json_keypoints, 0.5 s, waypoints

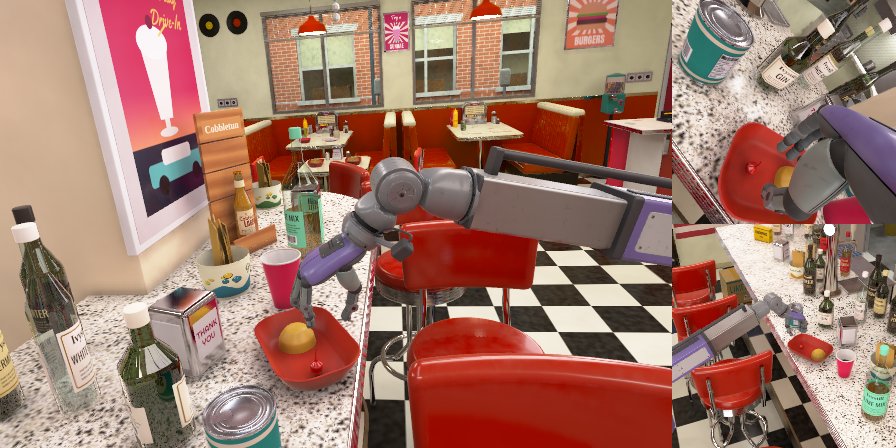R 776 -257 1140, -5 -16 -99, 96 -27 0, 40, tips 15 19 122, 21 75 123, 4 73 123, -12 75 120, -28 76 107. Camera 980 305 1493, -36 -88 -32, -91 40 -7
{"arm": {"points": [781.5, -238.0, 1258.7, 747.2, -249.0, 1140.3, 804.9, -265.0, 1140.2], "thumb": [15.2, 19.4, 122.2], "index": [21.1, 75.3, 123.1], "middle": [4.1, 73.3, 123.1], "ring": [-12.3, 74.7, 119.8], "little": [-27.7, 76.0, 107.2]}}

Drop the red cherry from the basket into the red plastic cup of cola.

{"arm": {"points": [786.5, -245.6, 1230.1, 753.7, -257.8, 1111.9, 807.8, -273.3, 1111.9], "thumb": [14.8, 21.6, 122.2], "index": [21.1, 73.2, 123.1], "middle": [4.2, 73.3, 123.3], "ring": [-12.3, 74.0, 119.8], "little": [-26.9, 73.8, 108.2]}}
